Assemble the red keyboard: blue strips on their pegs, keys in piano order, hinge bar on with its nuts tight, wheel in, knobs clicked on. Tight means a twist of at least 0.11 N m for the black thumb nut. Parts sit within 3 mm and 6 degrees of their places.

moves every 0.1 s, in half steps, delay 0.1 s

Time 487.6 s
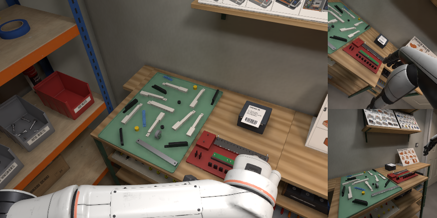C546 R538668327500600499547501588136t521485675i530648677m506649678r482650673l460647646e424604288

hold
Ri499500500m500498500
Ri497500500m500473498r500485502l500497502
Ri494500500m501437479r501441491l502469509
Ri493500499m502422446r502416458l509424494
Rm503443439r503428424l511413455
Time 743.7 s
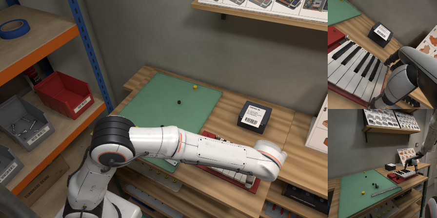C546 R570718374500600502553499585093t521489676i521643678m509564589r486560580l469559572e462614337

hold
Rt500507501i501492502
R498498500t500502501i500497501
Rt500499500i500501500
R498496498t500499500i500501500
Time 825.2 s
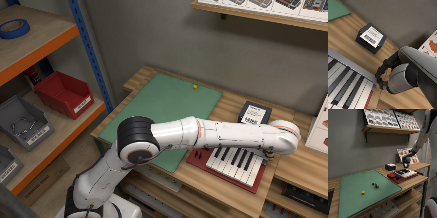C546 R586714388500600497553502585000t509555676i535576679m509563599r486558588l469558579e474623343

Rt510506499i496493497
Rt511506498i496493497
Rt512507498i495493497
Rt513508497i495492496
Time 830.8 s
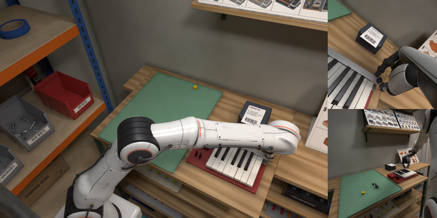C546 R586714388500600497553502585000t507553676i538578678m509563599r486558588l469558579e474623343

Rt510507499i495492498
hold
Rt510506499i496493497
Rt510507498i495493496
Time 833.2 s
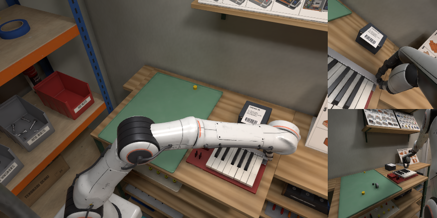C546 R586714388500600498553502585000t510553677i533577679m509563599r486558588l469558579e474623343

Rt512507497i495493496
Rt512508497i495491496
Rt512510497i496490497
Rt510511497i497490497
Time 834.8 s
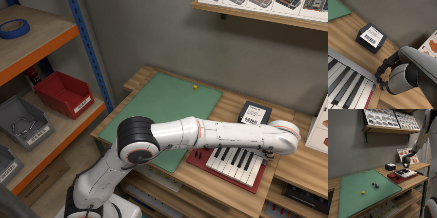C546 R586714388500600497553502585000t508555676i536576678m509563599r486558588l469558579e474623343

Ri496493497
Rt510506498i496493497
Rt511506498i495493497
Rt512507498i495493497
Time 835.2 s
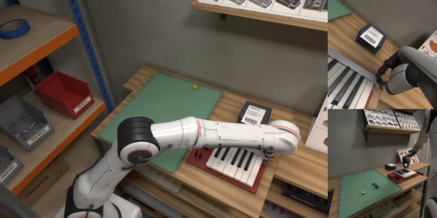C546 R586714388500600498553502585000t510553676i533577679m509563599r486558588l469558579e474623343

Rt512508497i494492496
Rt512509497i494491496
Rt511510496
Rt510511497
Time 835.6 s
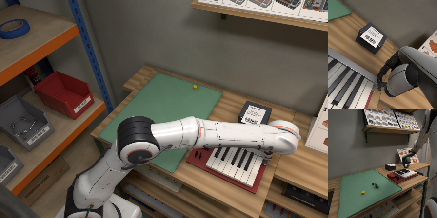C546 R586714388500600498553502585002t518549677i525581679m509563599r486558588l469558579e474623343

Rt504499500i498501500
Rt503496500i499504500
Rt501496500i499505500
Rt497497500i503503500
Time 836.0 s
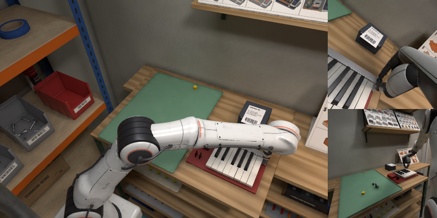C546 R586714388500600497553502585007t523546676i522585679m509564599r486558588l469558579e474623343

Rt490500500i509500500
Rt485505500i514495500
Rt486508500i513493500
Rt493509499i506492499
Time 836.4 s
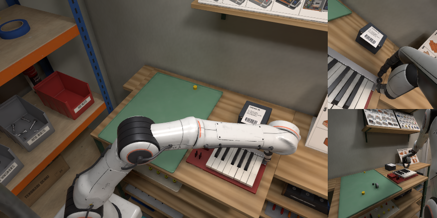C546 R586714388500600497553502585005t511547677i534583679m509563599r486558588l469558579e474623343

Rt502510499i498491498
Rt508511498i494489497
Rt510507500
Ri496493498
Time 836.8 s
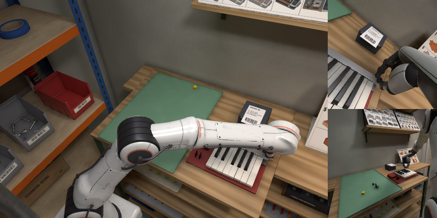C546 R586714388500600497553502585000t509555676i535576678m509563599r486558588l469558579e474623343

Rt510506499
Rt510506498i495493497
Rt512506497i495493496
Rt512507497i494492496
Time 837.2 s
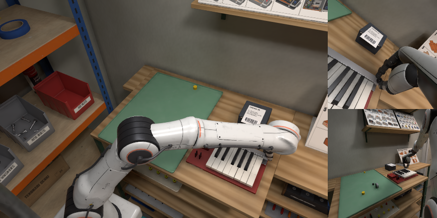C546 R586714388500600498553502585000t511553677i532578679m509563599r486558588l469558579e474623343

Rt513508497i495491496
R498498498i495490497
Rt510511497
Rt505500500i498500500
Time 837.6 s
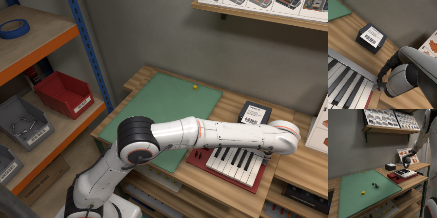C546 R586714388500600498553502585002t519549677i524582679m509563599r486558588l469558579e474623343

Rt503498500i499502500
Rt502495499i499504499
Rt499496499i501503499
Rt492498500i506501500
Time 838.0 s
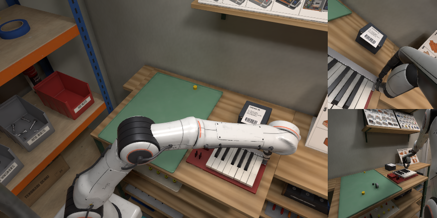C546 R586714388500600497553502585007t523546676i522585679m509564599r486558588l469558579e474623343

Rt486503500i512498500
Rt485507500i514494500
Rt490509500i509492500
Rt499509500i502491499
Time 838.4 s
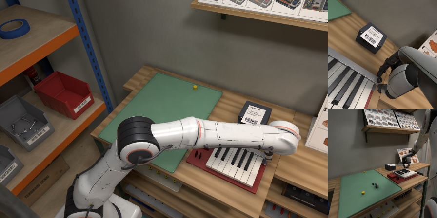C546 R586714388500600497553502585003t508549676i536582679m509563599r486558588l469558579e474623343

Rt507511499i496489497
Rt509511499i494489497
Rt509506499i495493498
Rt510506499
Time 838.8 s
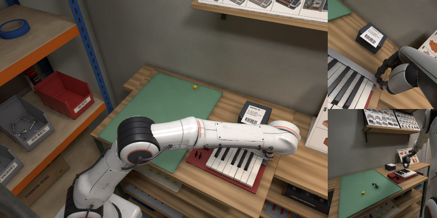C546 R586714388500600498553502585000t509555677i534577679m509563599r486558588l469558579e474623343

Ri496493497
Rt511506498i495493497
Rt512507497i494493496
Rt513508497i495492496
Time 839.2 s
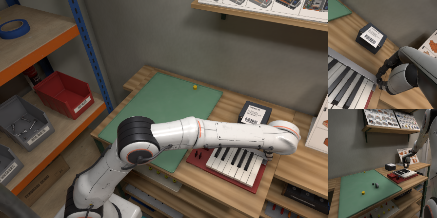C546 R586714388500600498553502585000t512552677i531579679m509563599r486558588l469558579e474623343

Rt512509497i495491496
Rt511510497
hold
Rt503499500i498501500
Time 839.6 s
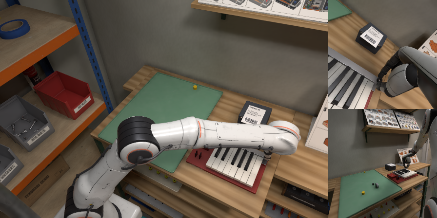C546 R586715388500600498553502585002t522549677i523582679m509563599r486558588l469558579e474623343

Rt502496500i499504500
Rt500495500i499504500
Rt495497499i504502499
Rt489501500i510499500
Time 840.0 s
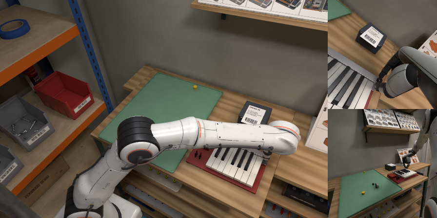C546 R586714388500600497553502585008t523545677i522585679m509564599r486558588l469558579e474623343

Rt485506500i514495500
Rt487508500i512493500
Rt495509499i504492499
Rt504510499i498490498
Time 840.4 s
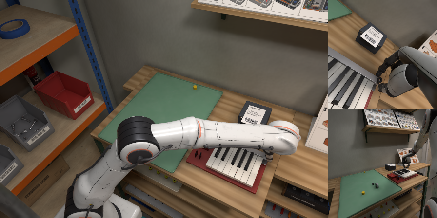C546 R586714388500600497553502585000t506552676i538579678m509563599r486558588l469558579e474623343

Rt509511498i494489497
Rt510506499i495492498
hold
Rt510505499i496493497
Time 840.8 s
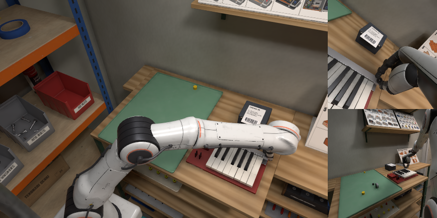C546 R586714388500600498553502585000t509555676i534577679m509563599r486558588l469558579e474623343

Rt510506499i495493497
Rt512507498i495493497
Rt512507497i494492496
Rt513509497i495491496
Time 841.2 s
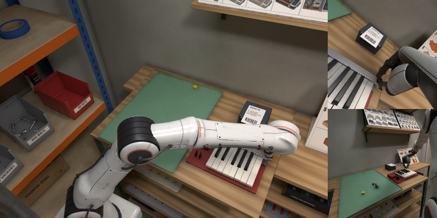C546 R586714388500600498553502585000t513551677i530580679m509563599r486558588l469558579e474623343

Ri495490496
Rt509511497
Rt504500500i498500500
Rt503497500i500503500
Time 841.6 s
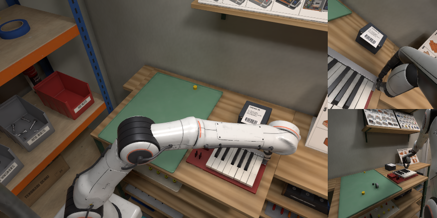C546 R586714388500600498553502585002t521549677i522582679m509563599r486558588l469558579e474623343

Rt502495500i499504500
Rt498496499i502503499
R498498500t491499500i508501500
Rt486504500i513497500
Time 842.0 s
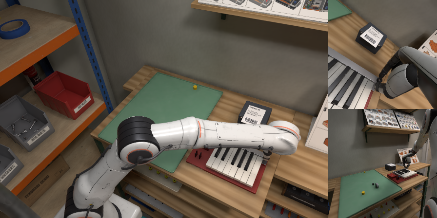C546 R586714388500600497553502585009t520544676i525586678m509563599r486558588l469558579e474623343

Rt485508500i513493500
Rt492509499i508492499
Rt500509499i500491499
Rt507510499i495489498
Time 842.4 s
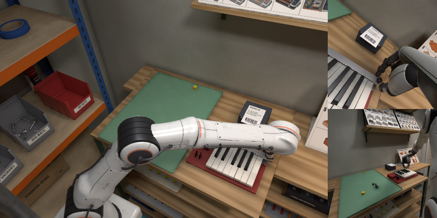C546 R586715388500600497553502585000t506552676i538579678m509563599r486558588l469558579e474623343

Rt509510499i494489498
Rt510506500i496493498
Rt510506499i496494497
Rt511506498i496494496
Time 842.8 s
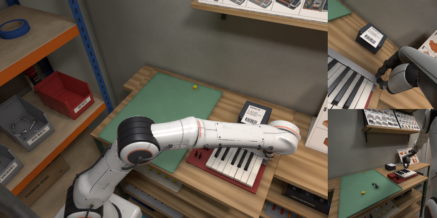C546 R586714388500600498553502585000t509554677i534576679m509563599r486558588l469558579e474623343

Rt511506497i495493496
Rt512507497i495492496
Rt512508497i494492497
Rt512510497i495491497
